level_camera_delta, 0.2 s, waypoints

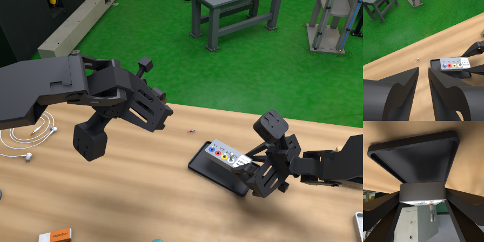R 119 538 402, -60 61 52, -66 -1 -75, 46. L -48 365 412, 43 70 57, 74 10 -67, 12. Camera 595, -1 71 70, 100 2 0

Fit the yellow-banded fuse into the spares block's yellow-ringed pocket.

R500505500500499500490 L500500500
